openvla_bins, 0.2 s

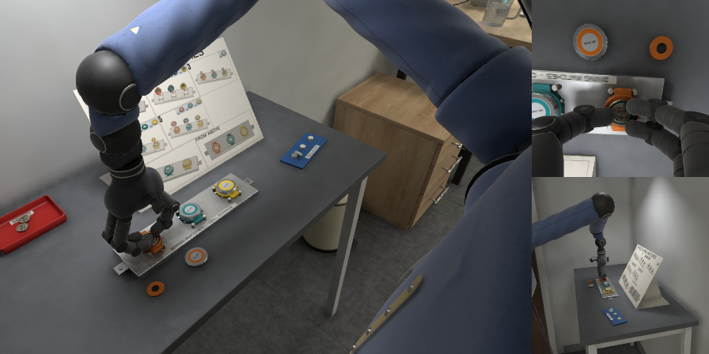R -242 128 771, 0 76 65, -68 47 -56, 13, tips 0 -19 158, 15 17 160, -15 17 160. Base. Camera 1511, 0 -76 -65

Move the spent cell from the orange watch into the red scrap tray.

128 128 128 128 128 128 0 128 128 128 128 128 128 128 128 128 128 128 128
